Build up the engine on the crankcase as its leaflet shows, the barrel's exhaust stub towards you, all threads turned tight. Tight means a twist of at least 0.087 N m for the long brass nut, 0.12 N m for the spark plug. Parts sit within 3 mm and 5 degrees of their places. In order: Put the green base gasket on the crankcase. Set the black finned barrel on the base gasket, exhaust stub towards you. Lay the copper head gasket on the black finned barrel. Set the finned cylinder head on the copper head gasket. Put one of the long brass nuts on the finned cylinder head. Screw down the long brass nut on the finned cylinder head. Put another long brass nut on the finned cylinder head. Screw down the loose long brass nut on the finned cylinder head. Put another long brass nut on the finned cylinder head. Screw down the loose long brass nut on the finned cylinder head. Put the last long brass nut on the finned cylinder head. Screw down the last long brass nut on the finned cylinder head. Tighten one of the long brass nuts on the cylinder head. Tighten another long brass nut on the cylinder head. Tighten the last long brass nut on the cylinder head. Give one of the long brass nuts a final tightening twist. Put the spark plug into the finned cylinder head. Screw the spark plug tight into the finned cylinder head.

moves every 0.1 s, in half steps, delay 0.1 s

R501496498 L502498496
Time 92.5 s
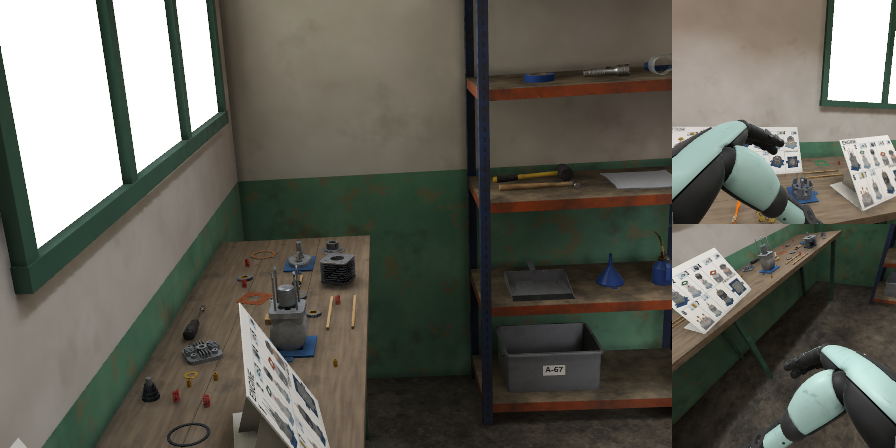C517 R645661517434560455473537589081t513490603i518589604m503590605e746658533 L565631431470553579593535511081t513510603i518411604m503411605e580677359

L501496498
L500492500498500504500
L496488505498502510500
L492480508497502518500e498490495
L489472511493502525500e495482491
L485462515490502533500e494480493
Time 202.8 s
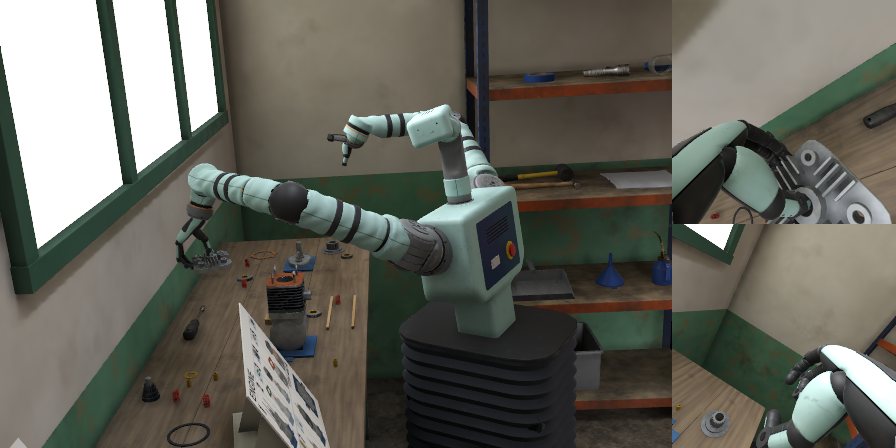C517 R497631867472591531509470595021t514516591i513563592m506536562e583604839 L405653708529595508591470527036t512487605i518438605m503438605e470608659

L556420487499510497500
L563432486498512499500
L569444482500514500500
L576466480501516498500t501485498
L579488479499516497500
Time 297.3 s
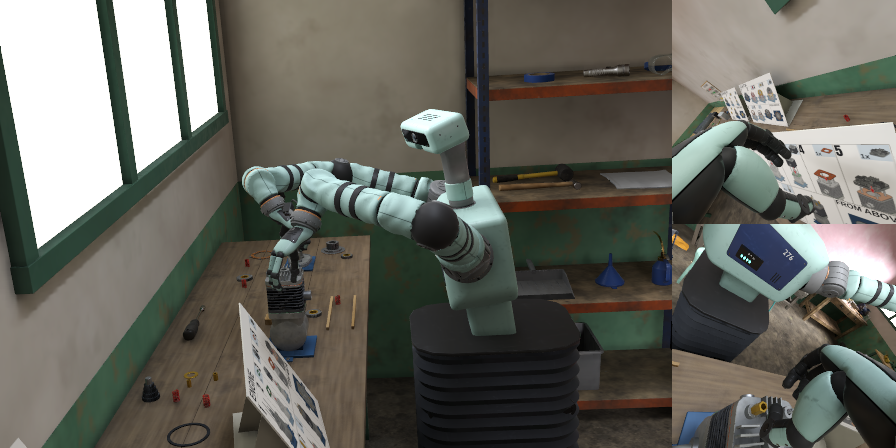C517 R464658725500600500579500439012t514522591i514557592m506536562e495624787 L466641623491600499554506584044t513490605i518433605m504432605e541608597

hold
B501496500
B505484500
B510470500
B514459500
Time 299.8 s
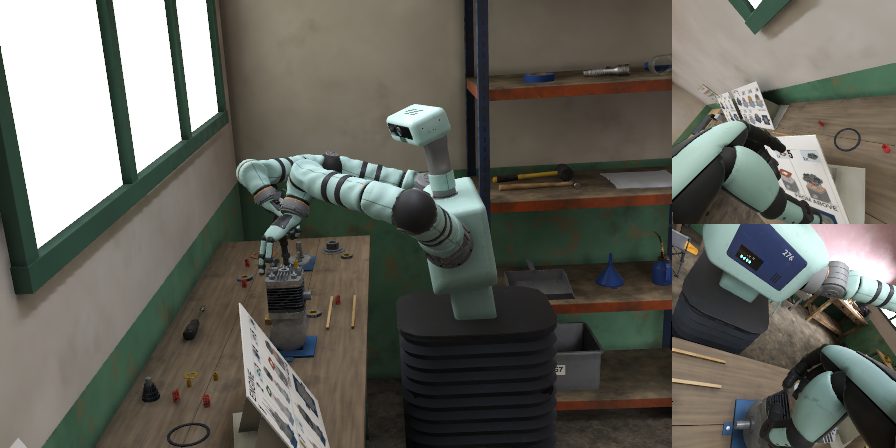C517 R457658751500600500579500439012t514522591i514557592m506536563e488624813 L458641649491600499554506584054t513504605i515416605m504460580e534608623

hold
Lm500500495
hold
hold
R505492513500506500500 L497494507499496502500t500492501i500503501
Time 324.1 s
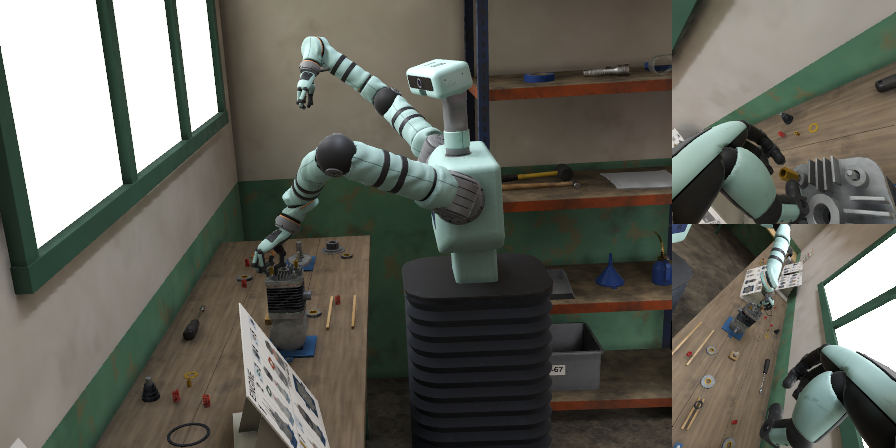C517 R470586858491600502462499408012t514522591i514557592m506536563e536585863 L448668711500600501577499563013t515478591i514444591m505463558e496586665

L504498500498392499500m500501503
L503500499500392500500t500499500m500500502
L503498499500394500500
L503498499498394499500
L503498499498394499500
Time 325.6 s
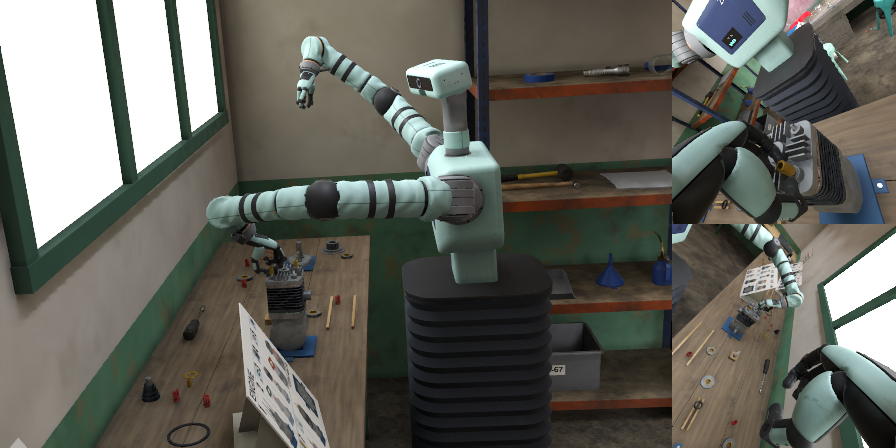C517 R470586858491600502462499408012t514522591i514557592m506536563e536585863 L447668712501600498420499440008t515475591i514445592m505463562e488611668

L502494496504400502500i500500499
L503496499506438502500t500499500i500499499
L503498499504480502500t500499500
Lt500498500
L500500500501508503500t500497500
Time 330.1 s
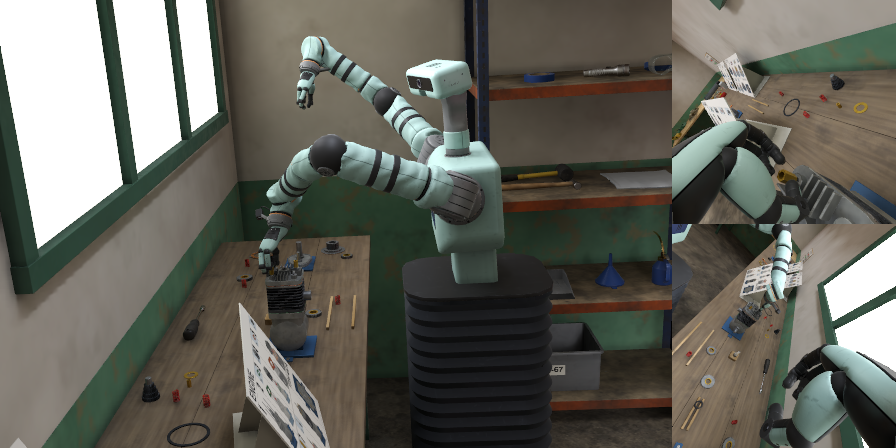C517 R470586858491600503462499408012t514522591i514557592m506536563e536585862 L448667711500600500523500597012t515479590i514444591m505464561e492588678

L502498501500392500500
L502500501500392500500
L503498499500392500500
L503498499500394500500
L501498498500394500500
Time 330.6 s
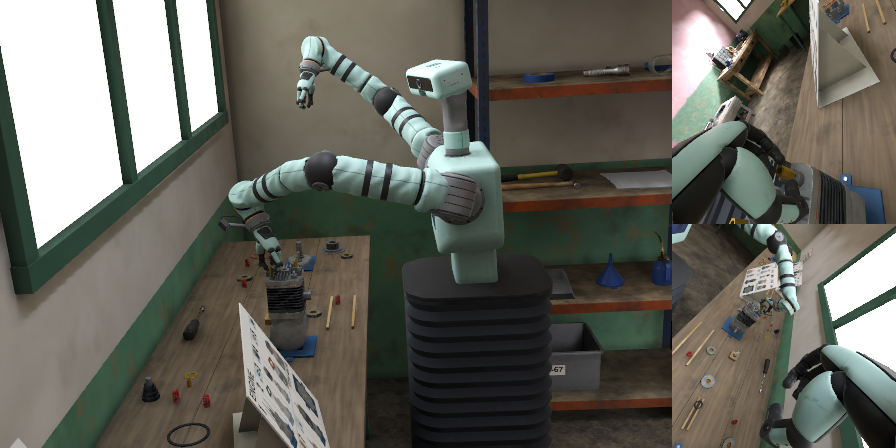C517 R470586858491600503462499408012t514522591i514557592m506536563e536585862 L448667712500600500426500567012t515478590i514444591m505464562e488599689

L501498498500394500500
L502500496500394500500t500498500i500502500
L502500494502394501500t500495500i500504500
L502498494502394501500
L502498494502392501500i500505500e518532392
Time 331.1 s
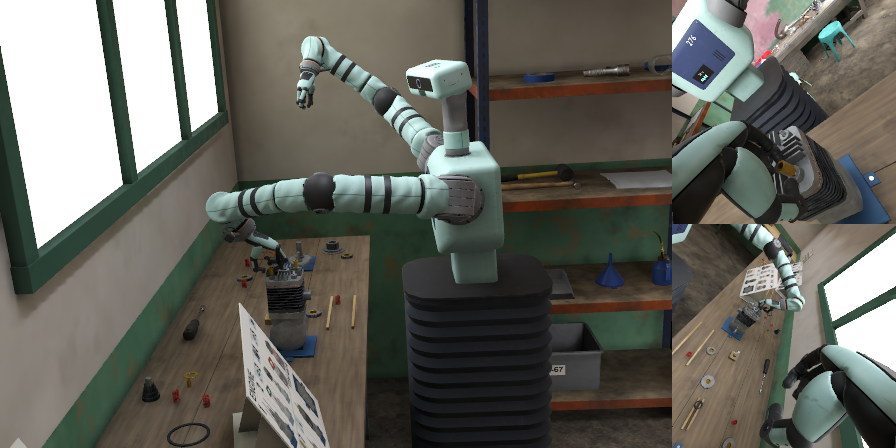C517 R470586858491600502462499408012t514522591i514557592m506536563e536585863 L448668712500600499404500471009t515476590i515445591m505464562e487609678

L502496494502400501500i500499500
L502496496502438501500t500499500
Lt500498501
L502498501t500498500
L502500501501508503500t500497500
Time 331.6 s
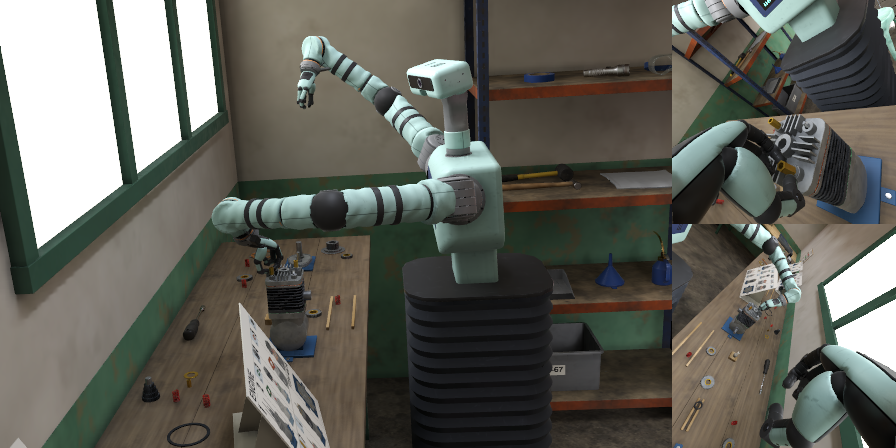C517 R471586857491600503462499408012t514522591i514557592m506536563e536585863 L448668711501600499437500422006t515473591i515445592m505464562e491614658

L503500499501546503500t500501500i500501500
L504498500502588501500t500499499i500504499m500500499
L506496502500606500500t500501500i500502500m500499500
L506496502499610502500t500500499i500502499
L504496500499610502500t501496498i501505498m500500499
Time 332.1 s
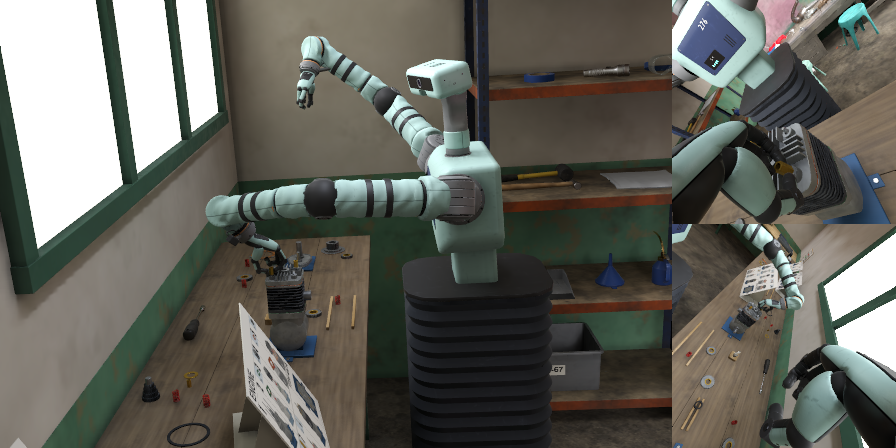C517 R470586858491600503462499408012t514522591i514557592m506536563e536585863 L448668712500600500403500477004t515471590i515446592m505463562e487611673

L505496498497610501500t501491495i502509495m500500497
L506496496497610501500t501491495i502510495
L504496495497610501500t501492497i502510496m500500497
L503496493498610499500m500500497
L503496493498610499500
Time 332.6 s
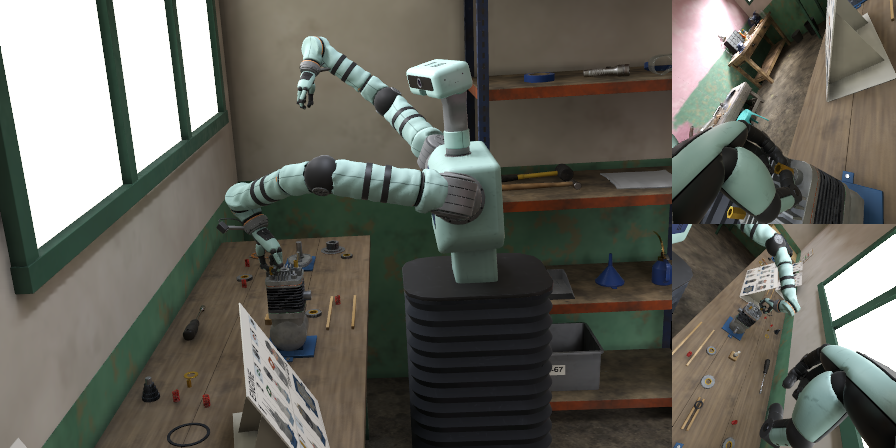C517 R471586858491600502462499408012t514522591i514557592m506536563e536585863 L448668712499600500432500573000t515468589i516449591m505463559e488602688

L501498492500608500500t502491495i501510495m500500497
L501498492500608500500t502490495i501509495
L501498492500608500500
L501498492500608500500t502489494m500500498
L501498492502608501500e518478432
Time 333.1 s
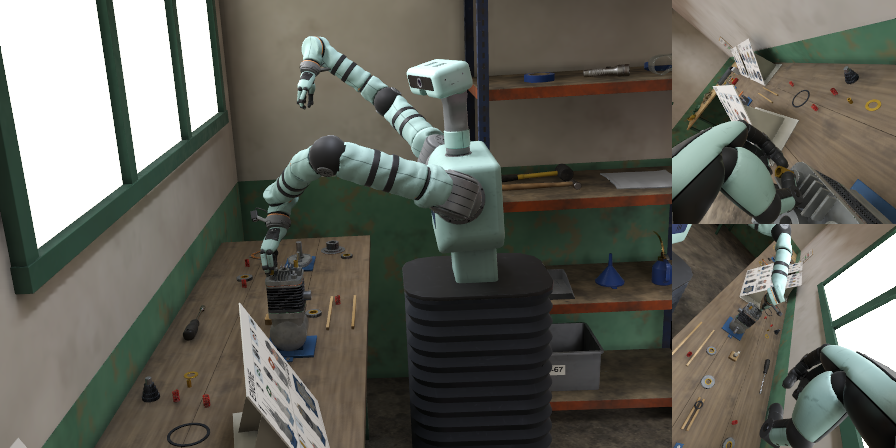C517 R471586858491600502462499408012t514522591i514557592m506536563e536585863 L448668712500600499530501595000t515470590i515451591m505463555e492589681

L501498492503606499500e520488422
L499498491501606498500t501488493i501507496m500499499e525494417
L499498493500608500500
L499496493502608501500
L499496493503600499500
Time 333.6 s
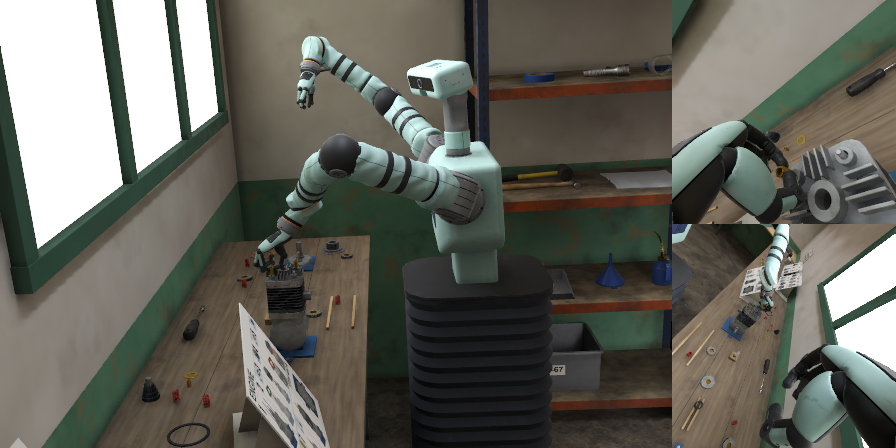C517 R471586858491600502462499408012t514522591i514557592m506536563e536585862 L449668712500600499598500522001t517470590i515451591m505462553e498585661

L499496493503560499500
L499496493502520501500
L498496495502502501500
hold
Lt499491495i501505497
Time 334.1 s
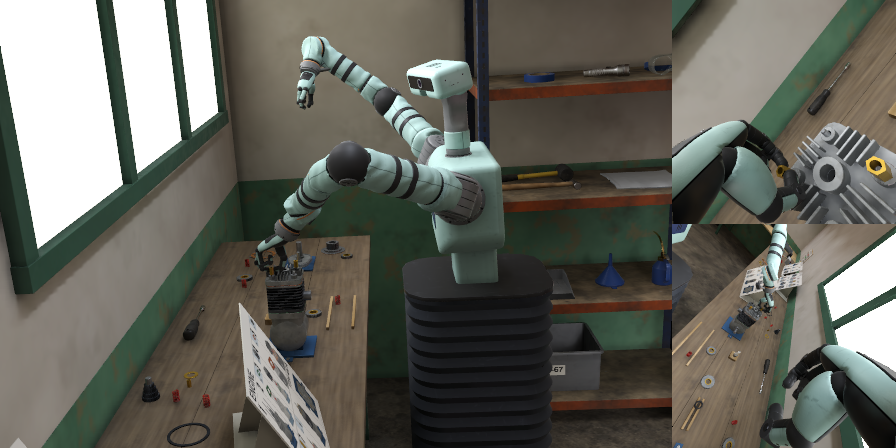C517 R471586858491600502462499408012t514522591i514557592m506536563e536585862 L449668712500600500599500484001t517470590i515451591m505462553e502588650

L497496492503494499500t499497498i500502499
L497494492503488499500t500501500i500499500
L497494492500486500500t500501500i500498500
L499494493500488500500t500502500i500497500
L500494496502488501500t499502499i499497500
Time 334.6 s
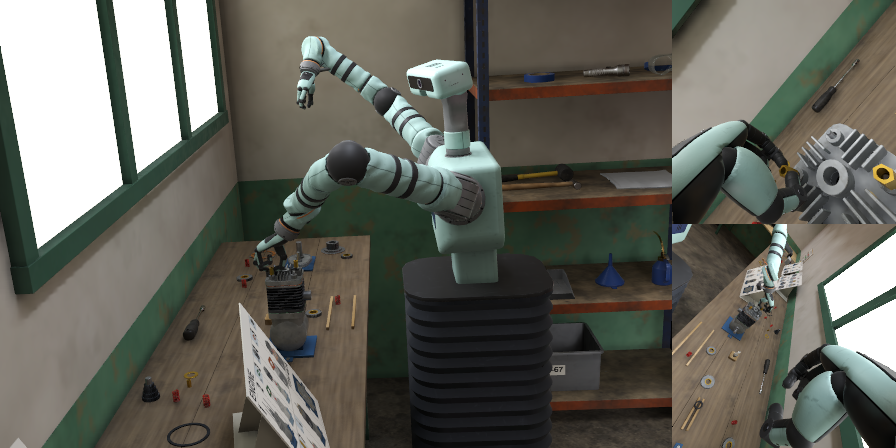C517 R470586858491600502462499408012t514522591i514557592m506536563e536585862 L448668711500600500600500491003t518472591i515450591m505462553e502587650

L501496498502480501500t498505500i499495500m500500501
L503498499500448500500t497506500m500501505
L503498499500414500500t496506501i499496501m500500505
L504498502500398500500t498502500m500500505
L504498502500394500500m500500505
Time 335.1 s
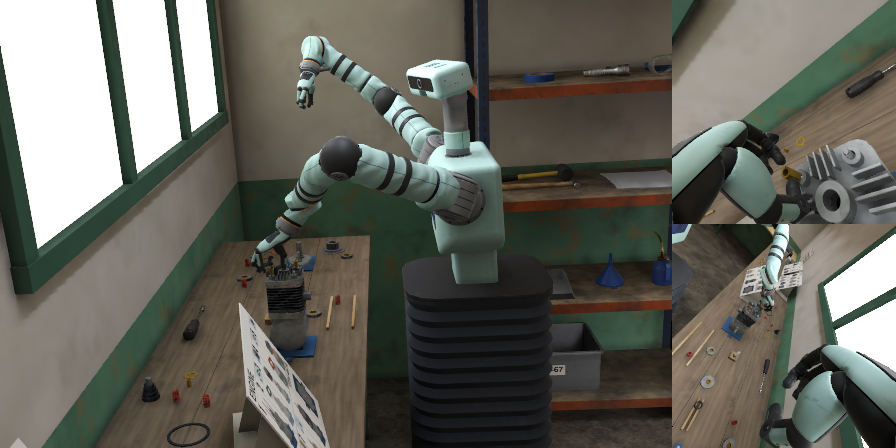C517 R471586858491600503462499408012t514522591i514557592m506536563e536585862 L448668710500600501592500539013t515479591i514444591m505463557e499586658

L504498500498394499500
L504498500498394499500
L504498500498394499500
L503498499500396500500m500500501
L503498499499398502500
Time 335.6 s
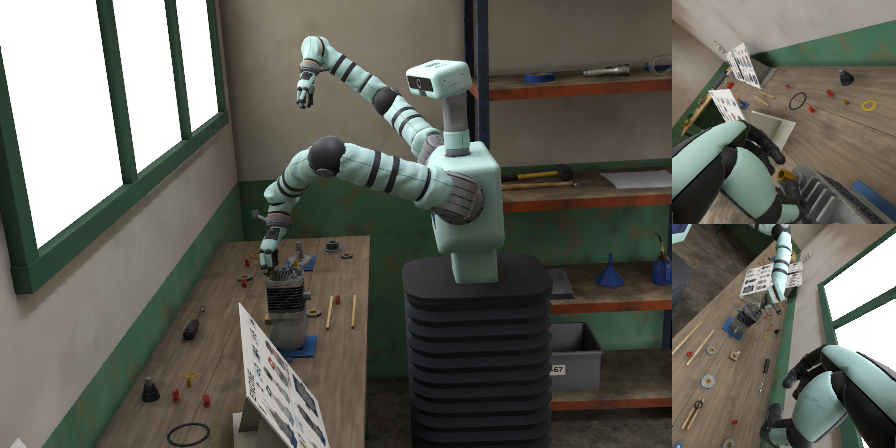C517 R470586858491600503462499408012t514522591i514557592m506536563e536585862 L448668711500600500515500599012t515478591i514443592m505463562e492589679

L503498499498396499500
L502498501500396500500
L502500501500398500500
L503498499500398500500
L502498496500398500500
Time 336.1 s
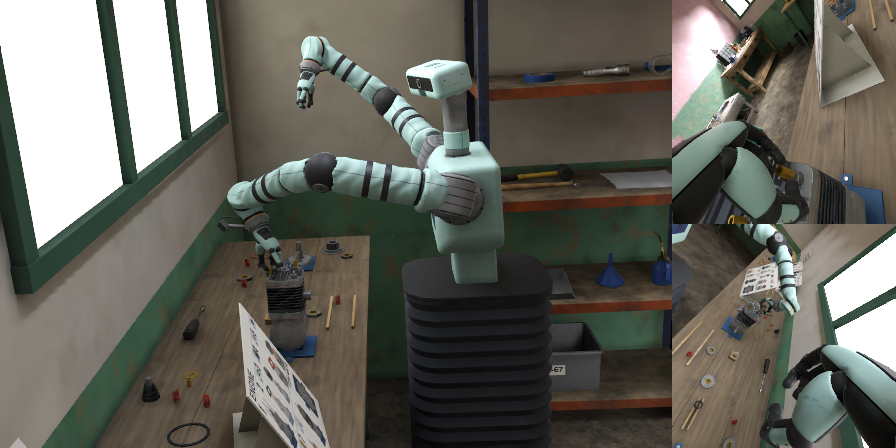C517 R470586858491600503462499408012t514522591i514557592m506536563e536585862 L448668712500600499424500565012t515478591i514443592m505463562e488600689

L502498496502398501500
L502498496502398501500
L502498494500396500500
L502500494500396500500t500497500i500503500
L502498496502396501500t500495500i501505500
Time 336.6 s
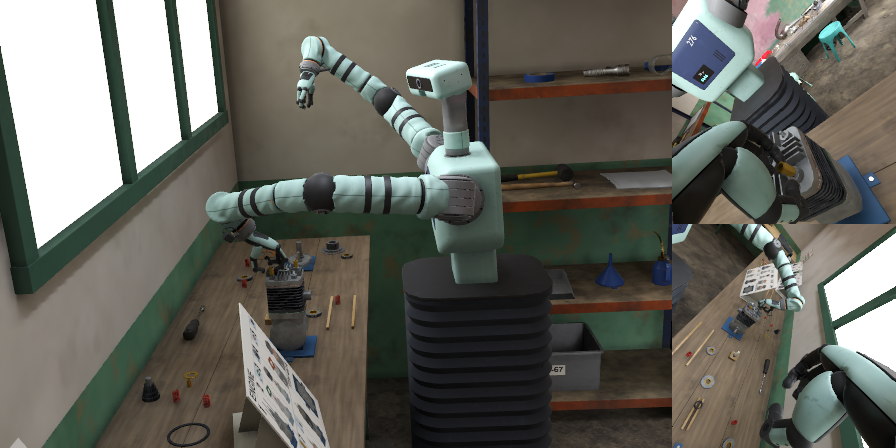C517 R470586858491600502462499408012t514522591i514557592m506536563e536585862 L448668712500600499404500471012t515478591i514443592m505463562e487609677

L502496496501398503500i501505500e525530395
L502496496501396503500
L502496496504402502500t500498500i500500499
L503496497504440502500
Lt500498500
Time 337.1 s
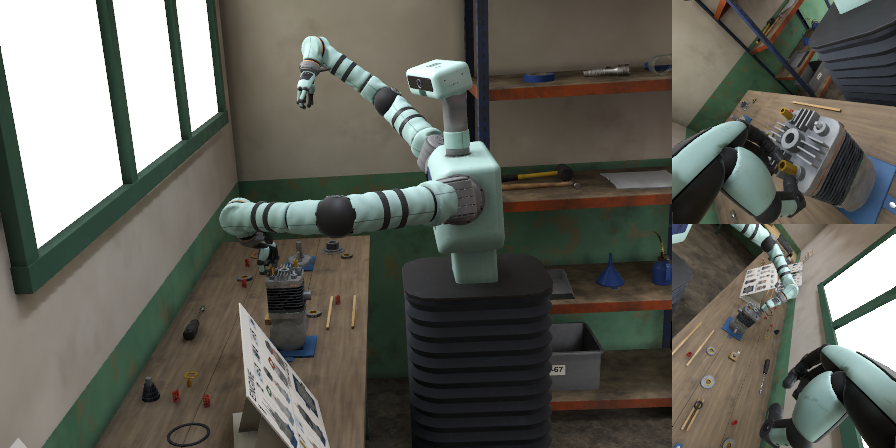C517 R471586858491600502462499408012t514522591i514557592m506536563e536585863 L447668711502600499467499406005t515473591i515447592m505463562e494616650

L500500500t500498500
L500500500501508503500t500498500
L503500499501546503500t500501499i500501500
L504498500500588500500t500498498i500504499m500500499
L504498502500606500500t501494496i502508496m500500497
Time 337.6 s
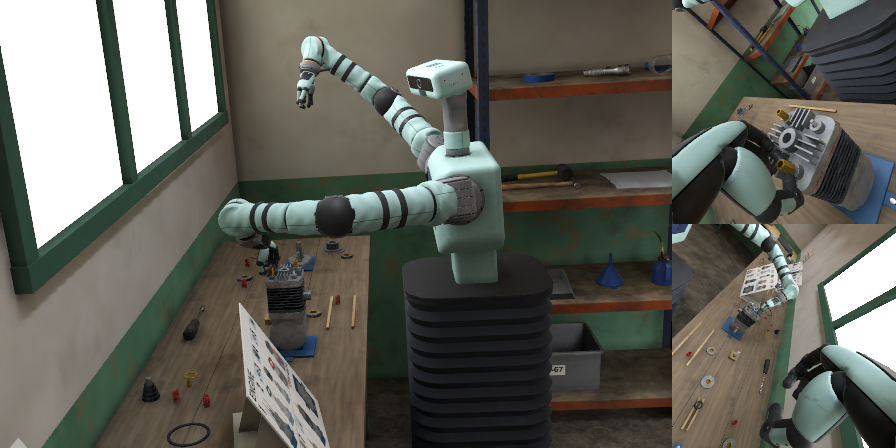C517 R471586858491600503462499408012t514522591i514557592m506536563e536585862 L447669711500600500448500415004t515472590i515446591m505463562e494616651

L504498502500610500500t501490495i502511494
L504496500500610500500i502511495m500500497
L503494497499608502500m500500497
L503494497499610502500
L504496495497610501500t501493497i502511495m500500497
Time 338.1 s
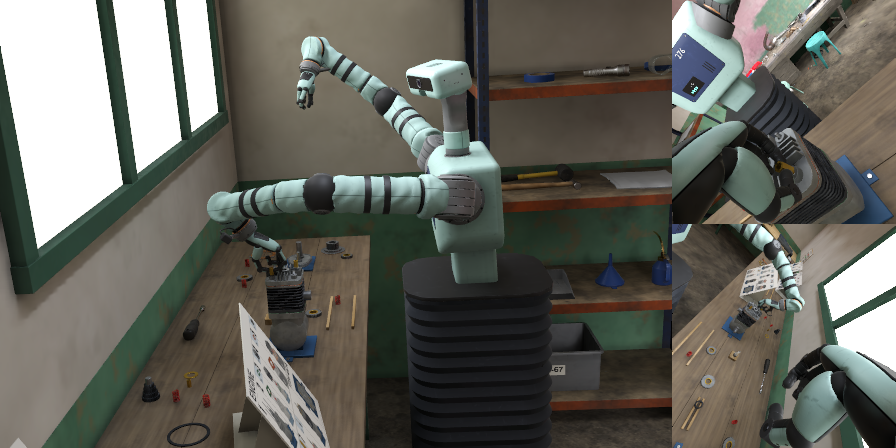C517 R471586858491600502462499408012t514522591i514557592m506536563e536585863 L448669712500600501400500502000t515467588i515448591m505463558e486610679

L504496495497610501500t501492496
L503496493497610501500m500500498
L501498492498610499500t502491495i502511494m500500498
L501498492500608500500m500500498
L501496492500608500500
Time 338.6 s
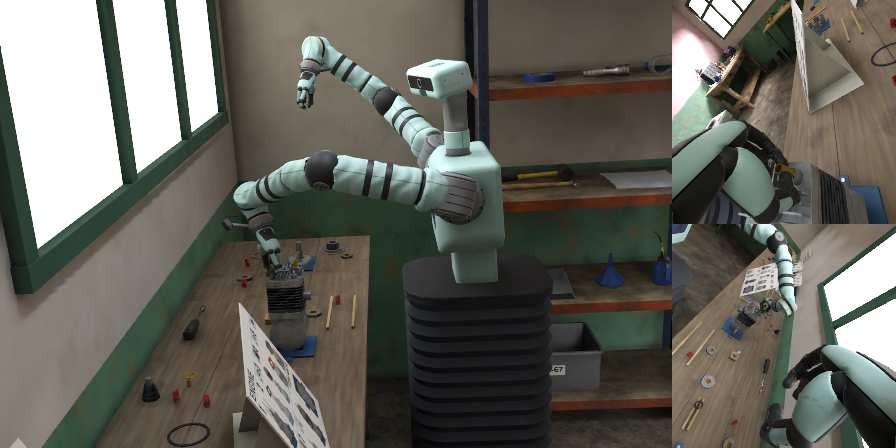C517 R471586858491600502462499408012t514522591i514557592m506536563e536585862 L449669712500600500452500588000t513468589i515449591m505463555e488599688

L499496491500608500500
L499498491500608500500t504489495i502510495m500499499
L499498491500608500500
L499496493501608498500
L499498493503608499500i501507496e521488420
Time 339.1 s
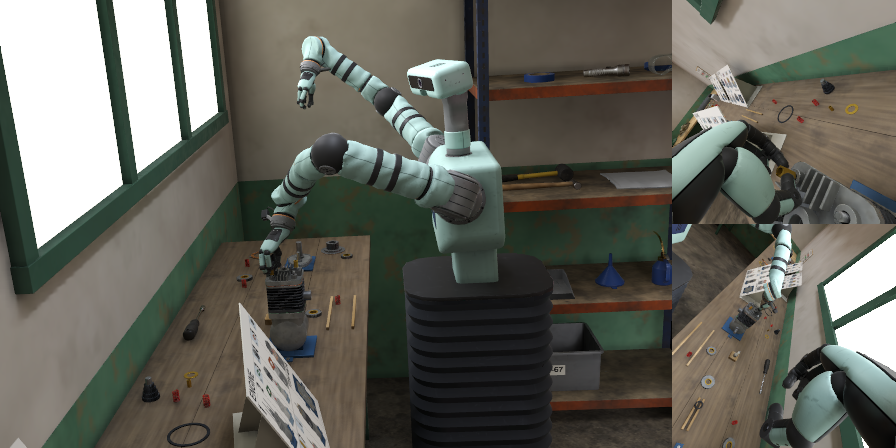C517 R471586858491600502462499408012t514522591i514557592m506536563e536585862 L449668711500600499552501586001t513471590i515452591m505462553e493587678

L499498493503608499500t503489494i501506496
L496498494502608501500t503490494i501505497
L496498494502608501500t502490495i501504498
L498498495503602499500
L497496497502562501500
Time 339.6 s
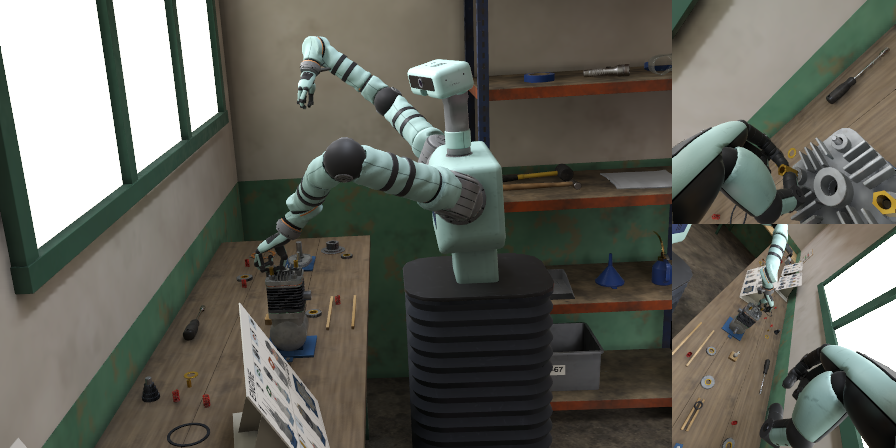C517 R471586858491600502462499408012t514522591i514557592m506536563e536585862 L448668711500600500600500499001t516471590i516452591m505462553e500587655

L497496497502520501500t500490495
hold
hold
L498496499502496501500t500493496i500503498
L500496500502490501500t500498499i500501500
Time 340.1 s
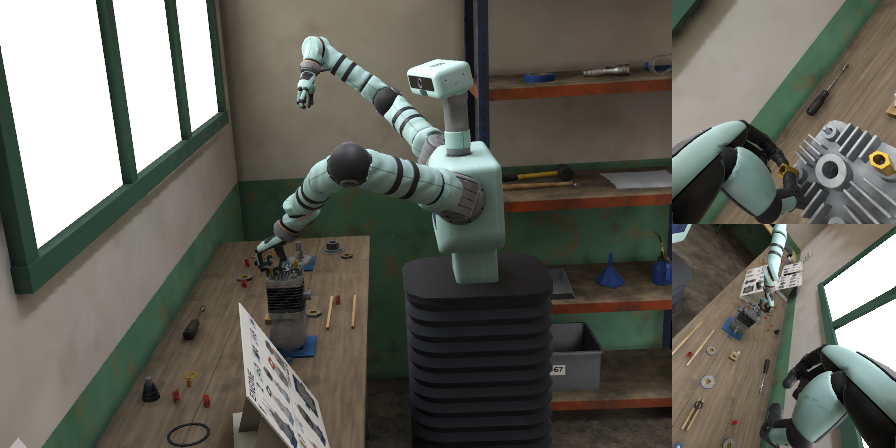C517 R471586858491600502462499408012t514522591i514557592m506536563e536585862 L448668711500600500598500481001t516471590i516452591m505462553e503588649

L500494500501488498500t500501500i500499500
L498494499501482498500t501502500
L501496498502446501500t501502500i500498500
L503496499500410500500t501502499i500497500
L504496502500394500500t500504499i499493500m500500501
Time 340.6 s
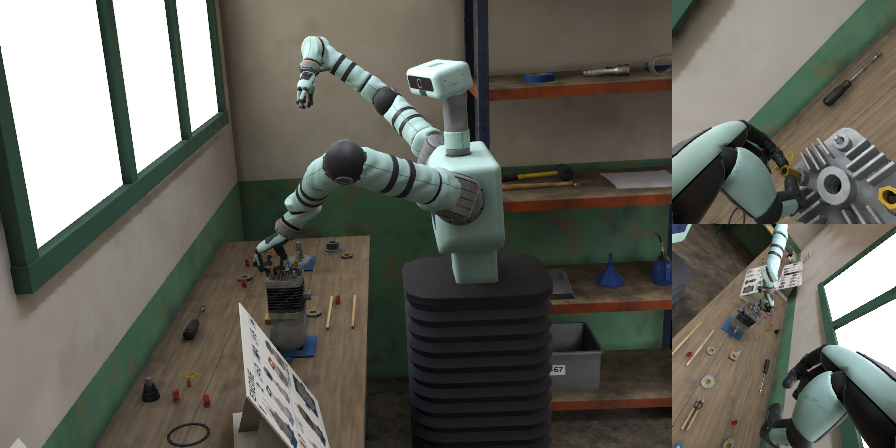C517 R471586857491600503462499408012t514522591i514557592m506536563e536585862 L448668710500600501599500514005t516474591i516451591m505462553e501587653

L504496502499392502500t499505500m500501505
L502498501499392502500t498505500i499495500m500502506
L503498499500392500500t498501500m500501506
L504498500500390500500t499499500m500500505
L504498500498390499500
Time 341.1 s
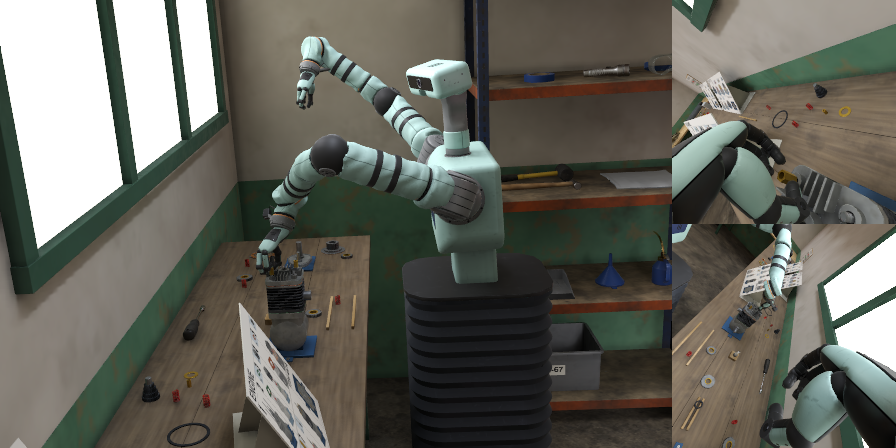C517 R470586858491600502462499408012t514522591i514557592m506536563e536585862 L448668711500600501540499592013t514479590i515444591m505464559e493588675

L504498500498392499500
L504498500500394500500m500500501
L502498501500394500500
L503500499500394500500
L501500498500396500500
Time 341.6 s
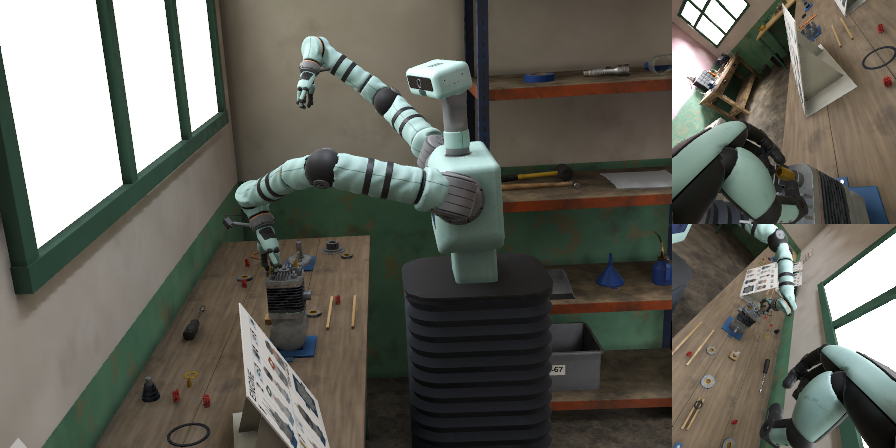C517 R470586858491600503462499408012t514522591i514557592m506536563e536585863 L448668712500600500440500580012t514478591i514444591m505464562e489597688

L501498498500396500500
L502498496499394502500
L502498496500394500500t500497500i500502501
L502498494502394501500t500495500i500504501
L502498494502396501500i500505500
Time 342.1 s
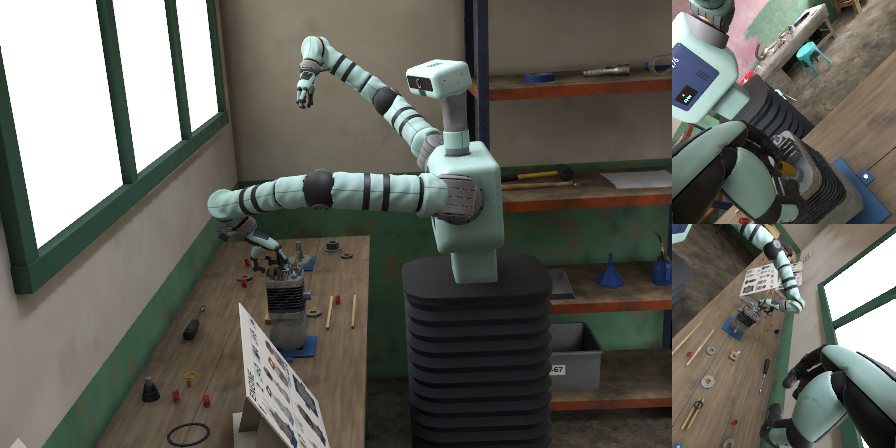C517 R470586858491600502462499408012t514522591i514557592m506536563e536585863 L448668712500600499401500490010t514477591i514444592m505464562e486608682

L502498494502394501500i501505500
L502498496502400501500i500500499e526528398
L501496498502438501500t501499500
Lt501498500
L502500501
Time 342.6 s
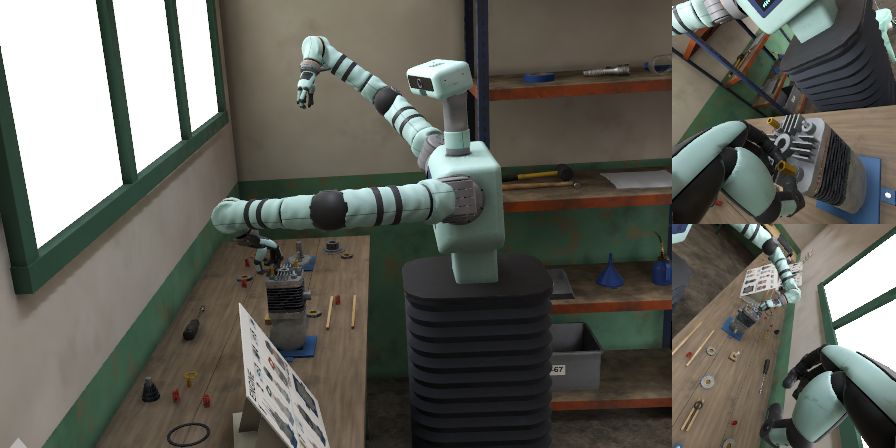C517 R471586857491600503462499408012t514522591i514557592m506536563e536585863 L448668711501600499437500422005t514473591i515446592m505464562e491614658

L502500501501508503500t500497500
L503500499501546503500t500500499i500502499
L505500498502588501500t500497497i501506498m500500498
L506496501500606500500t501493496i502510496m500500497
L504496502499610502500t501491495i502511495
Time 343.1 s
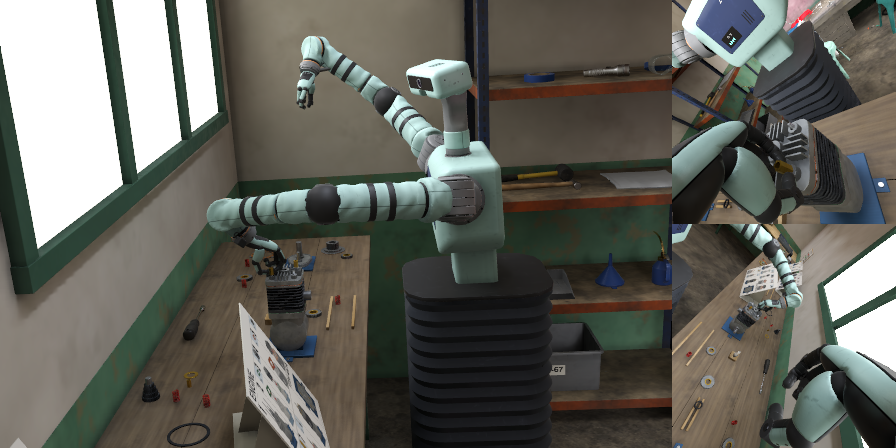C517 R471586858491600503462499408012t514522591i514557592m506536563e536585863 L448669711500600500409500458002t515470589i515447591m505464561e488613667

L503496499499610502500t501493497m500500497
L503496497497610501500i502511495m500500497
L504496495497610501500t500493497
L502496494498610499500m500500497
L502496494498610499500t500492496i502511495
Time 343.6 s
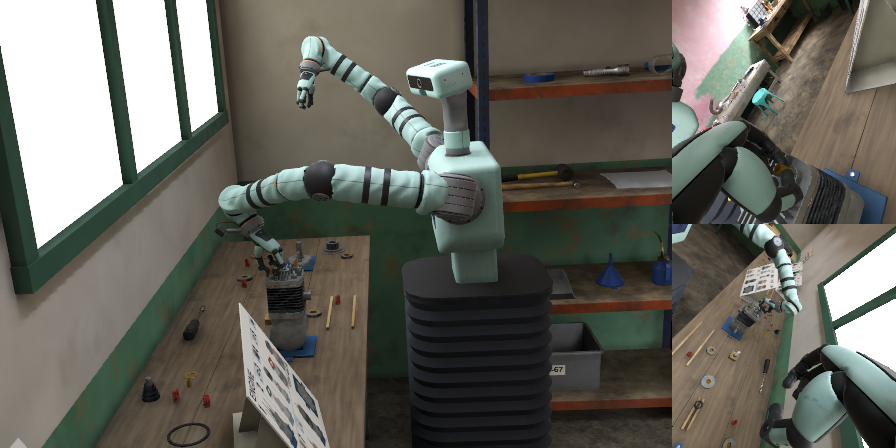C517 R471586858491600502462499408012t514522591i514557592m506536563e536585863 L448669712500600500418499557000t515468589i515449591m505463557e487604687

L502496494499610502500t501491496m500500498
L503498493499610502500t501490495m500500498
L503498493500608500500
L503498493500606500500e514466456
L501496492500606500500t502490495i501508495m500499499e515474444
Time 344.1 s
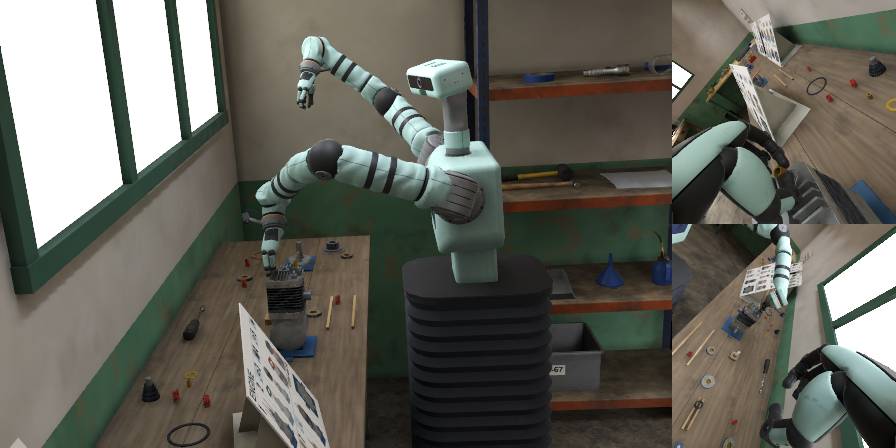C517 R471586858491600502462499408012t514522591i514557592m506536563e536585863 L448669712499600500510500599000t515469590i516451591m505463554e491592684

L501496492501606498500i500508496
L501496492501606498500t501490495i500507496
L501498492500606500500i500505497
L502498490502608501500t499492495i501503498
L502496490503608499500t498494496i500501499
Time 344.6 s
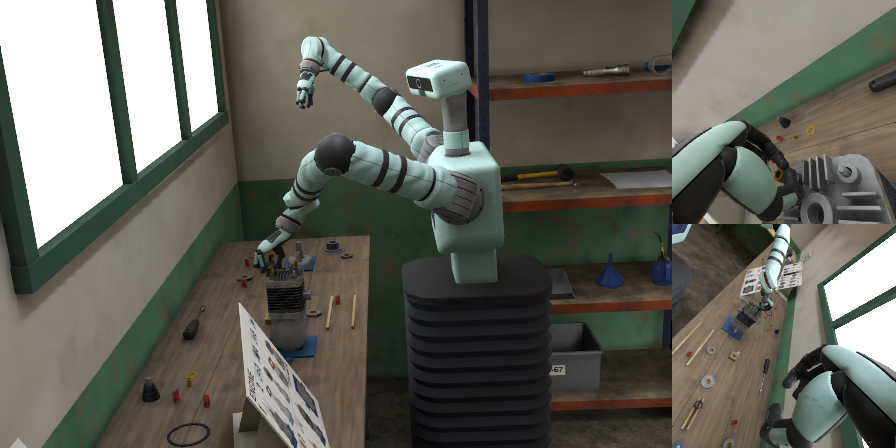C517 R470586858491600502462499408012t514522591i514557592m506536563e536585862 L448669712500600499591501542000t518468590i516453590m505462553e496586666

L502496490503600499500t497496498i500503499
L500496489502560501500t497498500i500502500
L501496487502518501500t496499501i500502500
L500496489503502499500t496500500i500501500m500500501
L498498488t496501500i500501500m500500502
